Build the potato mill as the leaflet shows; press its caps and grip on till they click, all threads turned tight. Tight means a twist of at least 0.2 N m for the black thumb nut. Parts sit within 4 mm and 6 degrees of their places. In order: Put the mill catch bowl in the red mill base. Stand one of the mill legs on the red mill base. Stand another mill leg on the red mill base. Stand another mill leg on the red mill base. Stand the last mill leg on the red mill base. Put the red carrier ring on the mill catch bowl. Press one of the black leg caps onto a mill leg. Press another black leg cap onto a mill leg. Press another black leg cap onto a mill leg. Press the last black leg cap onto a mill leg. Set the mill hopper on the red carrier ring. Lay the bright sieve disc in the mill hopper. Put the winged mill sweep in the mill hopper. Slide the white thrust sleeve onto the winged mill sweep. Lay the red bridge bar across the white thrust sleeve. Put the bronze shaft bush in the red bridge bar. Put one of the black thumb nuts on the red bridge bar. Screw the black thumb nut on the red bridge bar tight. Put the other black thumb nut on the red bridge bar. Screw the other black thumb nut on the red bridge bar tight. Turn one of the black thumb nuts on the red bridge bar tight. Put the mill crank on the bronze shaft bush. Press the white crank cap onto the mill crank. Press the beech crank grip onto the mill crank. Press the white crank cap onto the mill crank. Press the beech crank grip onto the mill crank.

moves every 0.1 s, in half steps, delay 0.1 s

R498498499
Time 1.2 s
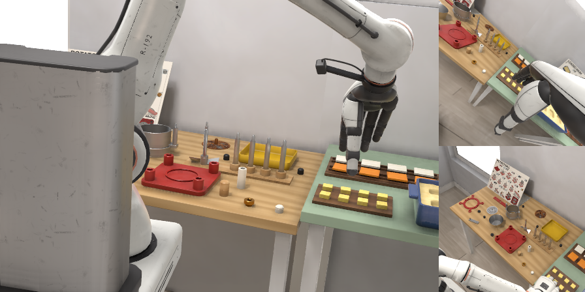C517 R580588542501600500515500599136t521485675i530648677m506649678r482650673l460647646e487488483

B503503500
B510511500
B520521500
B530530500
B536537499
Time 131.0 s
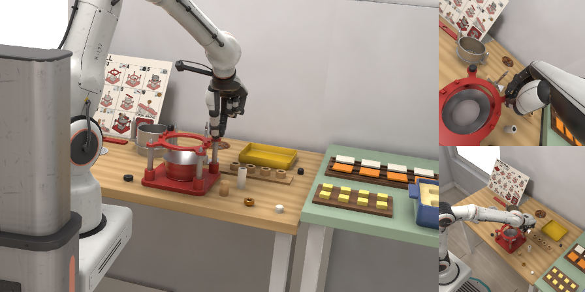C517 R508610646502600503515497599007t522552676i534580678m508581678r486562579l469560572e450500538

R497514496t501526490i496486494m500485492
R498518499t502529489i496484494m500484492
R498520499t502531488i496484494m500483492
R497518496
hold
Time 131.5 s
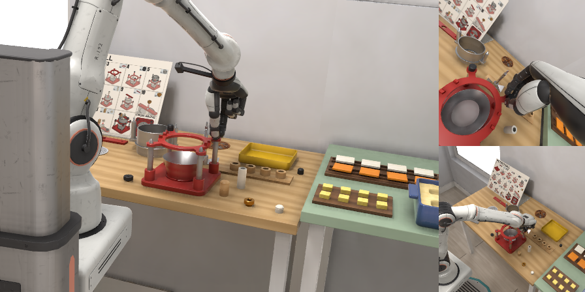C517 R508610646502600504515496599006t522552676i535579678m509581677r486562579l469560572e450500539

hold
hold
R497512496t500516495i497492497m499492497
R497506496t500501500i500499500m500499500
R497502496t500499500i500501500m500501500
R498498499t500499500i500502500m501502500
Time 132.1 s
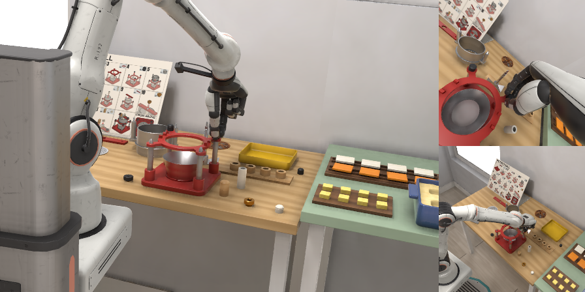C517 R508610646502600504515496599008t522551676i535579678m508582678r486562579l469560572e450500538

R498498499t500499500i500502500m500502500
Rt500498500i500503500m500502500
Rt500491500i500511500m500508500r500498505l501498504
Rt500490500i499512500m500510500l500498504
Rt500494500i499508500m500507500r500497510l501497508
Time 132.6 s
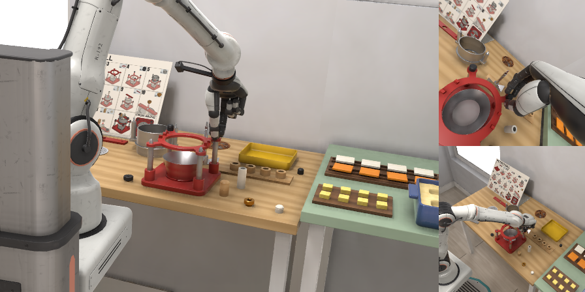C517 R508610646502600503515497599018t522547677i535585678m509587678r486561580l469559573e450500538

Ri499502500m500501500r500499506l500499505
R501492498t500499500i499501500m500501500r500500505l500500504
R503470499500502500500r500500503l500500502
R512452502500504500500i500501500r500500503l501500502
R543466512500508500500l501500502
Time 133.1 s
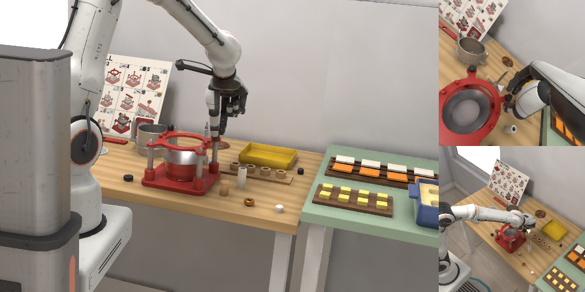C517 R508608646502600503516497599033t522540676i533594678m509594678r486559590l469557581e449500538

R576496523500516500500r500499502l501500502
R593520530499520502500
R597528530500520500500l500499501
R598532529500520500500r500500501
R597536530501520498500r500500501
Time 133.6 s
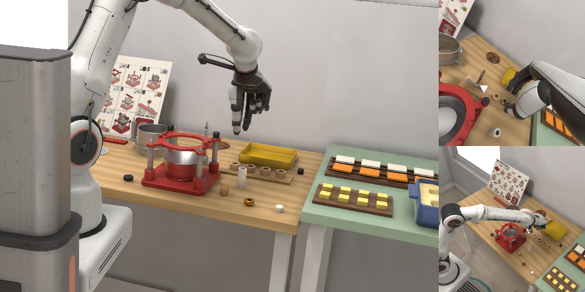C517 R528607652501600502529498596034t522539677i534594678m509594678r486557593l470556584e459505546

R595538531501520498500l501500501
R591540529501520498500
R592542528502520496500
R590546527500520496500
R588548527500520496500
